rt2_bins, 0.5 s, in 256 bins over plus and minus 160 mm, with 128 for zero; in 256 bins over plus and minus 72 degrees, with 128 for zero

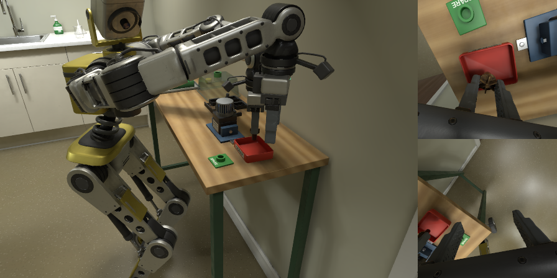R 517 -317 206, 0 0 -100, -13 -99 0, 80. L 478 -87 92, 0 0 -100, 1 100 0, 26. Base. Camera 482 -887 483, -16 86 -48, 99 17 -2

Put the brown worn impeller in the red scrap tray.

0 128 128 128 128 128 128 69 127 131 96 128 128 128 209 128 128 128
